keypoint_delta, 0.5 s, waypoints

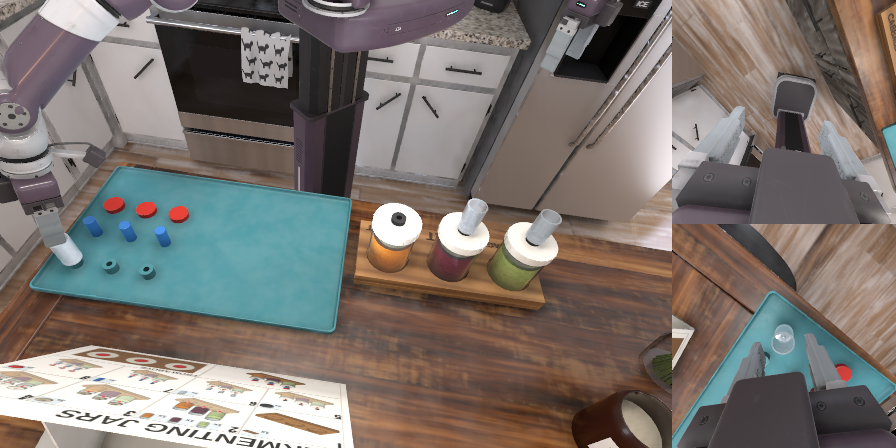R -444 530 411, -16 98 -14, -65 0 76, 52. L 492 341 766, 0 100 0, -77 0 -63, 94. Base. Camera 641, 6 76 64, 100 -8 0

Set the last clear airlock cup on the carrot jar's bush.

R504551499498499500499499501 L500500500 B500500500
